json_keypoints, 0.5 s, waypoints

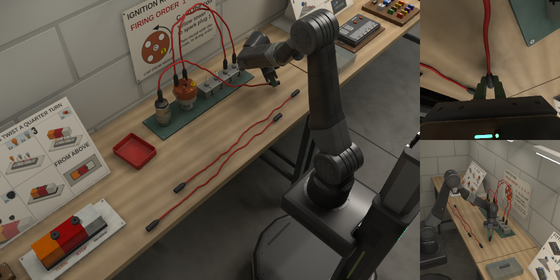R 488 -193 37, -17 -35 -92, 83 -55 6, 15. Base. Camera -219 813 1118, 47 -43 -77, -70 -72 -3
{"arm": {"points": [507.5, -151.0, 147.7, 472.9, -183.4, 36.1, 502.3, -202.8, 38.2]}, "base": [0.0, 0.0, 0.000]}

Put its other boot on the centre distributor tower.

{"arm": {"points": [472.2, -130.7, 217.0, 498.3, -151.5, 101.3, 509.5, -166.8, 108.3]}}
